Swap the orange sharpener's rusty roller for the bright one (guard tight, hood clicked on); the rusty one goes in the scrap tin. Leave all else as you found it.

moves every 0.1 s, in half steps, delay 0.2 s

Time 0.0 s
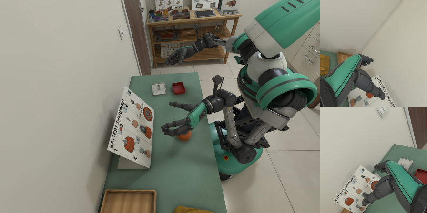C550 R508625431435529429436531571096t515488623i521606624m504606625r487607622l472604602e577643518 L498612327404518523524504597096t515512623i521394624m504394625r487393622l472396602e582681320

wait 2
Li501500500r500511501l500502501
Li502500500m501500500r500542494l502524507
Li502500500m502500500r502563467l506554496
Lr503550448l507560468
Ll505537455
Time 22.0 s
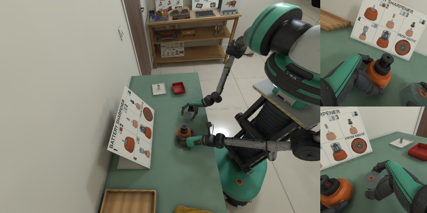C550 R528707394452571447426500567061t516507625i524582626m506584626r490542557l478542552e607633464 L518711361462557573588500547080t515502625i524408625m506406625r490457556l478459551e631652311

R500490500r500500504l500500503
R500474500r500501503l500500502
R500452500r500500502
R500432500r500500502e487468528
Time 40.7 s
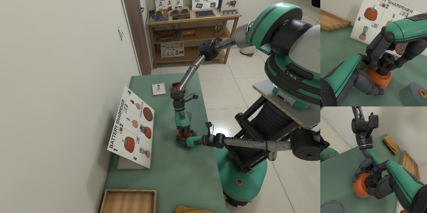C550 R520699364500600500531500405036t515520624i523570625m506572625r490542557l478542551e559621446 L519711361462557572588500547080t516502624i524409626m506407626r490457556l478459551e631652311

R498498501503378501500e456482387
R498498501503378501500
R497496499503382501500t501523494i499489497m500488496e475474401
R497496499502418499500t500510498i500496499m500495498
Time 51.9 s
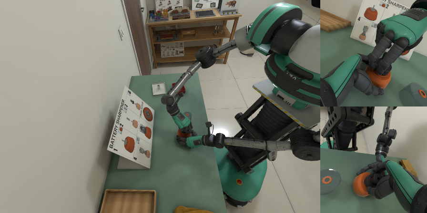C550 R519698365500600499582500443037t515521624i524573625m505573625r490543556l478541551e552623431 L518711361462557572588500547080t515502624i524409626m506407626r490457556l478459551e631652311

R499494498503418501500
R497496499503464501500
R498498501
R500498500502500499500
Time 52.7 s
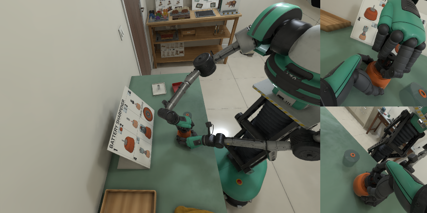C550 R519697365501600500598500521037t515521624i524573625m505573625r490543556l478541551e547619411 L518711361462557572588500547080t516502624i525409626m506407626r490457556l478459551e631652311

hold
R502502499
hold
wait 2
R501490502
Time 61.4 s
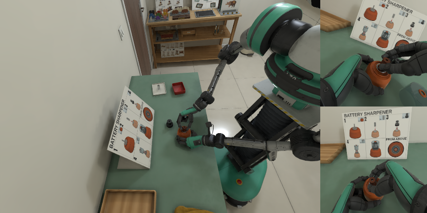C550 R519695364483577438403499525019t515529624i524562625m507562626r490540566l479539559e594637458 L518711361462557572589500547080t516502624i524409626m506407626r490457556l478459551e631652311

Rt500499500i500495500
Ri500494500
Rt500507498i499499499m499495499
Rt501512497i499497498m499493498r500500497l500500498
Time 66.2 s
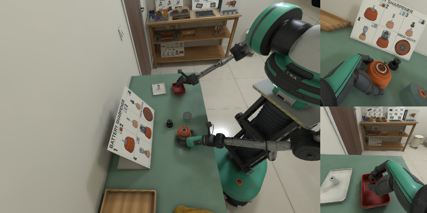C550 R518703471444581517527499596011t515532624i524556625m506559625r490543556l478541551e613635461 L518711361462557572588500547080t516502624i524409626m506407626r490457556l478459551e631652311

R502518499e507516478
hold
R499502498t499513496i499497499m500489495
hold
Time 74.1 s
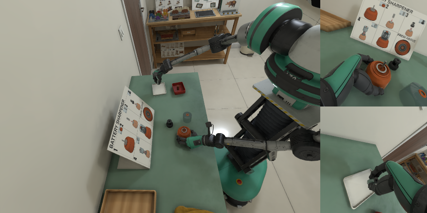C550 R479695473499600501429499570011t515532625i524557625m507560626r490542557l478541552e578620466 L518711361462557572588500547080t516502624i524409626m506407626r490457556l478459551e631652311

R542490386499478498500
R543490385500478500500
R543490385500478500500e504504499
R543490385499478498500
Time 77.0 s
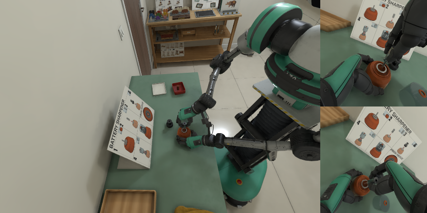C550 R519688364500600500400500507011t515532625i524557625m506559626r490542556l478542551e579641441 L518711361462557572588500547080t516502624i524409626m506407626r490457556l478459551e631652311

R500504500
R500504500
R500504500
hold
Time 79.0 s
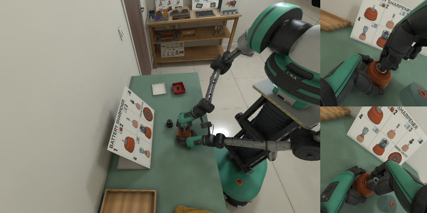C550 R519697364500600500400500507011t515532625i523557626m507559626r490542556l478542551e580642440 L518711361462557572588500547080t516502624i524409626m506407626r490457556l478459551e631651311

hold
R501502502
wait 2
Rt500507498i500498499m499495498
Rt499500500i500499500m500499500
Rt500499500i500501500m500501500
R500502500t500499500i500502500m500502500
Rt500498500i500502500m500502500
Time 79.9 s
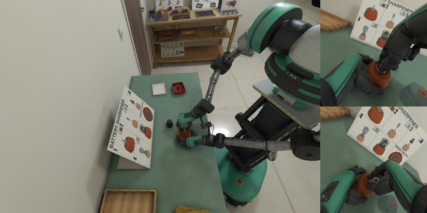C550 R519698364500600500400500507013t515531625i524557626m507559626r490542556l478542551e580642440 L518711361462557572588500547080t516502624i524409626m506407626r490457556l478459551e631651311

Rt500497500i499503500m500503500
Rt500493500i500509500m500509500r500500503l500499503
Rt500496500m500510499r500499504
Rt500499499m500505499r500497504l501498506
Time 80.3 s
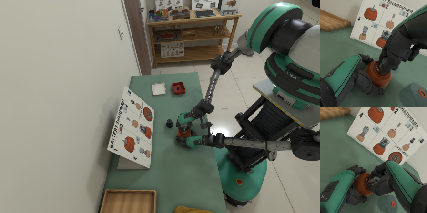C550 R519698364500600500400500507018t515528625i523560626m507562626r490542556l478542551e580642440 L518711361462557572588500547080t516502624i524409626m506407626r490457556l478459551e631651311

Rr500499505
Rm499498500r500499505l500500503
Rr500501503l500500502
R500488500m500499500r500500502l500500502
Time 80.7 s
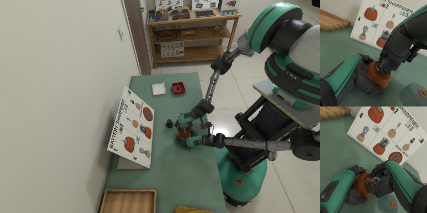C550 R519698364500600500400500507029t515525624i524568626m507570625r490540561l479539557e580642440 L518711361462557572588500547080t516502624i524409626m506407626r490457556l478459551e631651311

R500468500r500500502
R500444500
R498424501
R491424508500488500500t500494500i500506499m500506500
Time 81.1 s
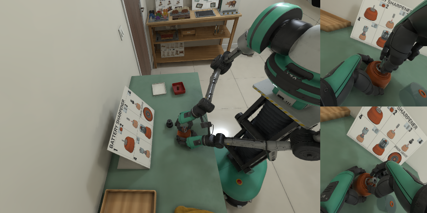C550 R519695364500600500400500507028t515525624i524568626m506568625r490540565l478539559e580642440 L518711361462557572588500547080t516502624i524409626m506407626r490457556l478459551e631651311

R481440518500470500500t500488500i500511499m500512500
R468464528502452499500t500487500i500513500m500513500e476448562
R458480535502440499500e476434572
R455494537499432498500
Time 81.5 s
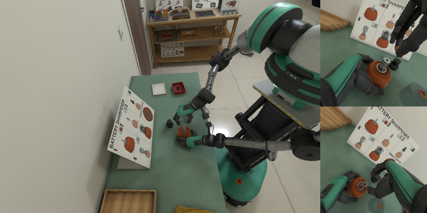C550 R517681366499600500400499497039t515520624i524574625m507574625r490540566l478539559e577637445 L518711361462557572588500547080t516502624i524409626m506407626r490457556l478459551e631651311

R455508540497430499500
R453522541497430499500
R451536542497432499500
R451548542498434501500
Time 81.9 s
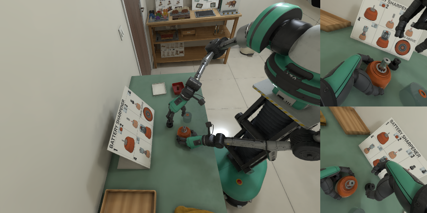C550 R508679373500600501413500451056t515511624i524582625m507582625r490540566l478539559e572624459 L518711361462557572588500547080t516502624i524409626m506407626r490457556l478459551e631652311

R453554541498436501500
R459548532498446501500
R470536523498460501500
R484522513498476501500
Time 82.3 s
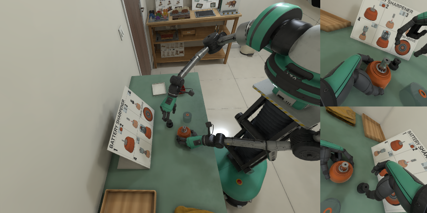C550 R499689382500600501446501416056t515511624i524582625m507583625r490540566l478539559e567618460 L518711361462557572588500547080t516502624i524409626m506407626r490457556l478459551e631652311

R493510504498490501500
hold
hold
hold
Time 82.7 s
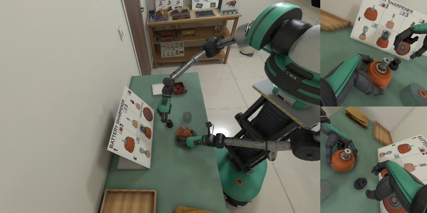C550 R494694385500600499464499407056t515511624i524582625m507583625r490540566l478539559e565620455 L518711361462557572588500547080t516502624i524409626m506407626r490457556l478459551e631652311

R506516498
R515534497
R517550496
R512556497
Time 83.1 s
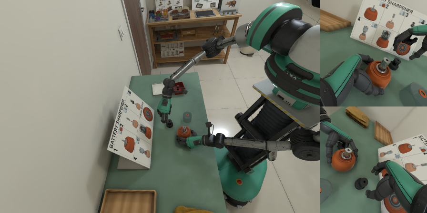C550 R495697385500600499464499407056t515511624i524582625m507583625r490540566l478539559e565621455 L518711361462557572588500547080t516502624i524409626m506407626r490457556l478459551e631652311

R508558497
R503550498
R499538498
R500524500
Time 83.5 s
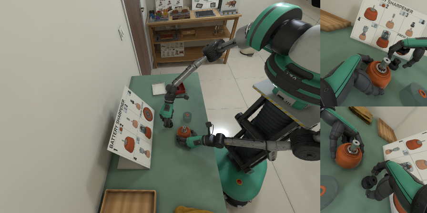C550 R498708385500600499464499407056t515511624i524582625m507583625r490540566l478539559e567626451 L518711361462557572588500547080t516502624i524409626m506407626r490457556l478459551e631652311

R500512500
hold
hold
hold
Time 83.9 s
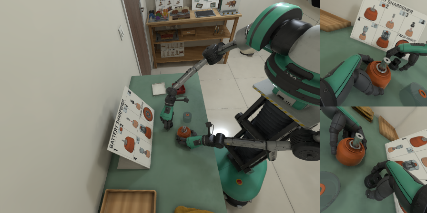C550 R498713385500600499464499407056t515511624i524582625m507583625r490540566l478539559e567628448 L518711361462557572588500547080t516502624i524409626m506407626r490457556l478459551e631652311

R499498498
R497500495t500504500i500497500m500497500
Rt500506500i500495500m500495500
Rt500506500i500495500
R500498500t500504500i500495500m500495500
Rt500504500i500495500m500495500
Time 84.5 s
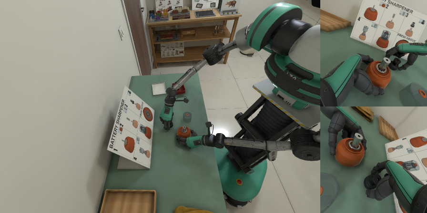C550 R497713384500600499464499407051t515514624i524580626m507580625r490540566l478539559e567629448 L518711361462557572588500547080t516502624i524409626m506407626r490457556l478459551e631652311

Ri500495500m500495500
Rt500503500i500495500m500495500
Rt501500500i500499500m499500500
Rt501511499i499495499m500496499r500500499l501500499
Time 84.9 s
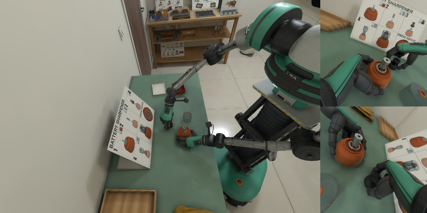C550 R497713384500600499464499407041t515518624i524574626m507574625r490540566l478539559e567629448 L518711361462557572588500547080t516502624i524409626m506407626r490457556l478459551e631652311

Rt502522495i499490498m500491497r500500497l501500497
Rt502529492i499486496m500487495
Rr500500497
Rt502528492i498484496m499485495r500500497l500500498
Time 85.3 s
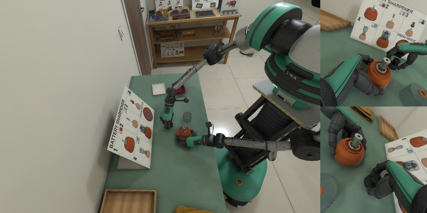C550 R497713384500600499464499407037t515520624i524573626m506573625r490540564l479540557e567629448 L518711361462557572588500547080t516502624i524409626m506407626r490457556l478459551e631652311

Rm499486496l500500498
Rr500500497l501501498
R500496500r500500497l501501498
R500480500
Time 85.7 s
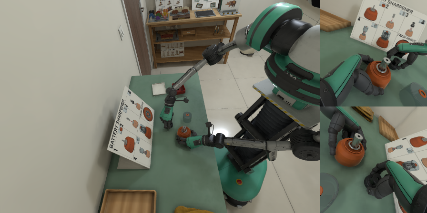C550 R497713384500600499464499407036t515520624i524572625m506572625r490540561l479540555e567629448 L518711361462557572588500547080t516502624i524409626m506407626r490457556l478459551e631652311

R501458502r500501497l500500498 Lt501454495i497523499m501520497
R502438499
R502426499e494462535
R507424496500494500500r499501499l500501499
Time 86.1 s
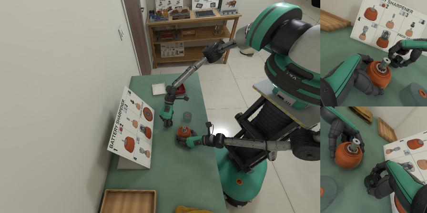C550 R497707384500600499464499407036t515520624i524572625m505572625r490540558l479541552e567627450 L518711361462557572588500547080t516502624i524409626m507407626r490457556l478459551e631652311

R511430491500486500500
R514444488501466497500
R514456486501446497500r500502499
R518462481500434500500
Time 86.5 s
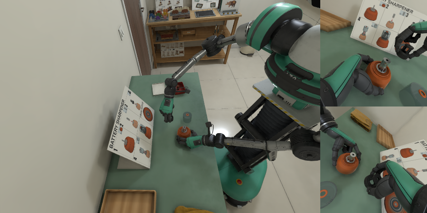C550 R499692383499600500471499404036t515520624i524572625m505572625r490541557l478541551e566620456 L518711361462557572588500547080t515502624i524409626m507407626r490457556l478459551e631652311

R522464478500430500500
R523468480500430500500
R524472479499432498500
R525476476499432498500
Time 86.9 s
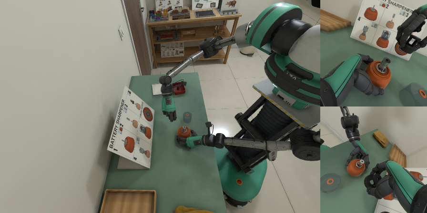C550 R503684379499600500518500402036t515520624i524572625m505572625r490543556l478541551e561619452 L518711361462557572588500547080t515502624i524409626m507407626r490457556l478459551e631652311

R523480477502430499500
R523486477502430499500
R524490474502432499500
R525496476500432500500e472492444
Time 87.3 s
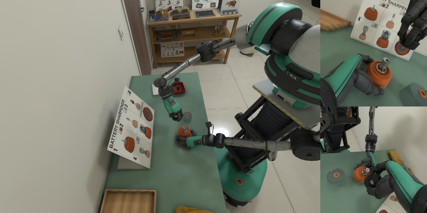C550 R508679375500600500564500423036t515520624i524572625m505572625r490543556l478541551e555619442 L518711361462557572588500547080t515502624i524409626m507407626r490457556l478459551e631652311

R523502477500430500500e475490445
R523506477502430499500
R523508477502432499500
R521510481500434500500
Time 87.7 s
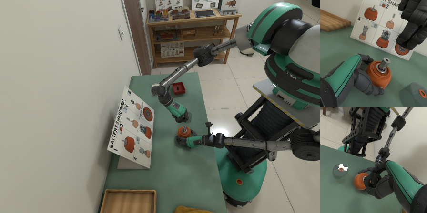C550 R513678370500600499593500464036t515520624i524572625m505572625r490543556l478541551e549618431 L518711361462557572588500547080t515502624i524409626m507407626r490457556l478459551e631651311

R519512482500438500500e487490456
R516514484503450501500e488484465
R513518487503466501500e494490473 Lt503454495m499520497
R509528492500482500500
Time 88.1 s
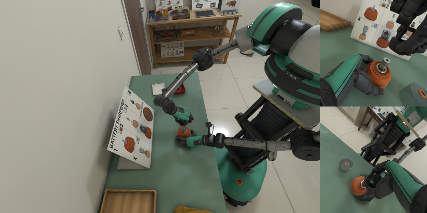C550 R517681366501600500599500510036t515520624i524572625m505572625r490543556l478541551e546617420 L518711361462557572588500547080t515502624i524409626m507407626r490457556l478459551e631652311

R505534497
R502524499
hold
hold
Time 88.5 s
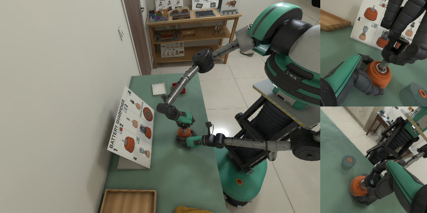C550 R519687365501600500598499522036t515520624i524572625m505572625r490543556l478541551e546616415 L518711361462557572588500547080t516502624i524409626m506407626r490457556l478459551e631652311

hold
R500502500
R500506500
R500508500
R500510500
R500510500
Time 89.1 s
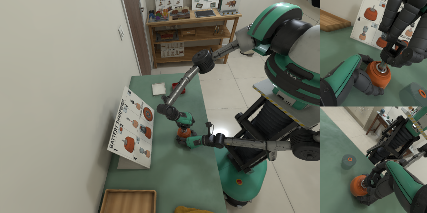C550 R519688364500600500598500522036t515520624i524572625m505572625r490543556l478541551e546617415 L518711361462557572588500547080t516502624i524409626m506407626r490457556l478459551e631652311

R500510500
R500510500
R500510500
R500510500
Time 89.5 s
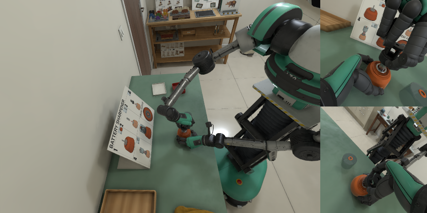C550 R519690364500600500598500522036t515520624i524572625m505572625r490543556l478541551e546618414 L518711361462557572588500547080t516502624i524409626m506407626r490457556l478459551e631652311

R502512499
R502512499
R500510500
R500508500
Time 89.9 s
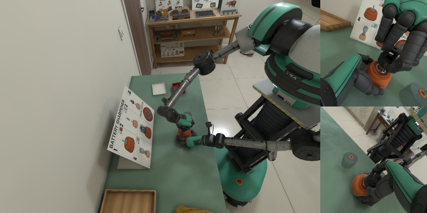C550 R519692364501600500598499522036t515520624i524572625m505572625r490543556l478541551e547618413 L518711361462557572588500547080t516502624i524409626m506407626r490457556l478459551e631652311

R500510500
R500510500
R499510498
R499510498
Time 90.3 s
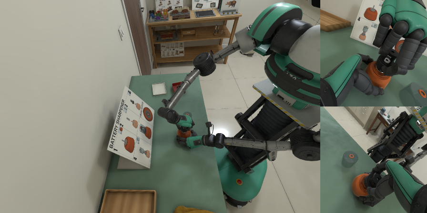C550 R519695364501600500598499522036t515520624i524572625m505572625r490543556l478541551e547619412 L518711361462557572588500547080t516502624i524409626m506407626r490457556l478459551e631652311

R500510500
R500508500
R500506500 Lt502454495i498523499
R499506498
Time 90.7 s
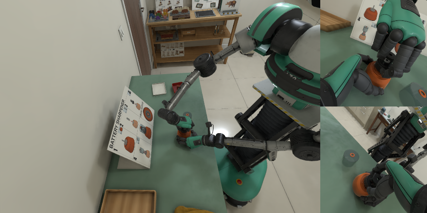C550 R519697364501600500598499522036t515520624i524572625m505572625r490543556l478541551e548620411 L518711361462557572588500547080t516502624i524409626m506407626r490457556l478459551e631652311

R500506500
R500500500
hold
hold
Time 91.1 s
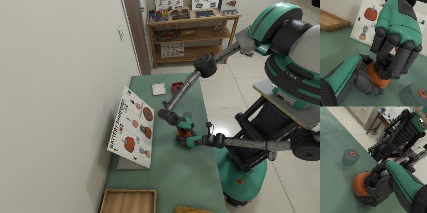C550 R519698364501600500598499522036t515521624i524572625m505572625r490543556l478541551e548620410 L518711361462557572588500547080t516502624i524409626m506407625r490457556l478459551e631652311

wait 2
Rt502529491i497484496m501487496
R498500501500504500500
R500500500500540500500
R500500500500588500500
R500502500500614500500
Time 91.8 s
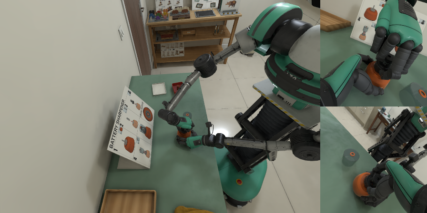C550 R519698364501600500598499521037t514521624i523572625m506572625r490543556l478541551e548620410 L518711361462557572588500547080t516502624i524409626m506407625r490457556l478459551e631652311

R500502500500620500500
R500502500498622501500e542514614
R498502501498622501500
R498502501498620501500
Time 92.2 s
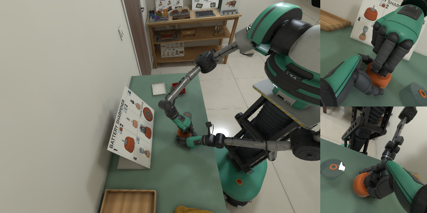C550 R519698364500600501586500450037t514521624i523572625m507572625r490543556l478541551e553625426 L518711361462557572588500547080t515502624i524409626m506407625r490457556l478459551e631652311

R498502501498616501500
R500502500498608501500e552502567
R501502497497598499500e564528542
R499502498498594501500e574550518
